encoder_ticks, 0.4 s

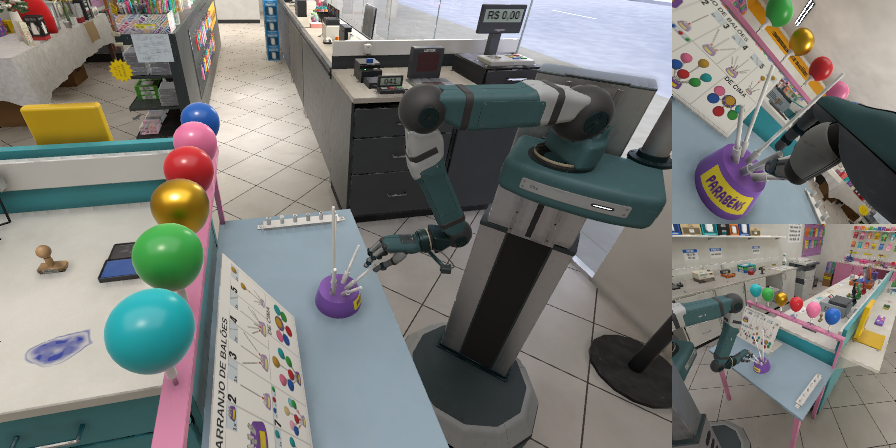R joints 52 82 128 -105 -4, 322 -318 1, 34 -51 -79, 52 -59 61, 10, tips 15 27 124, 15 60 127, 6 44 70. Torso joints 829. Base. Camera 978 -18 673, -67 -43 -60, -55 83 3
2643,2984,3504,852,2004,10,15,27,124,15,60,127,6,44,70,829,0,0,2048

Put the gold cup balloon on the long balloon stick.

2643,2984,3504,851,2004,9,15,30,124,15,64,126,7,44,74,829,0,0,2048
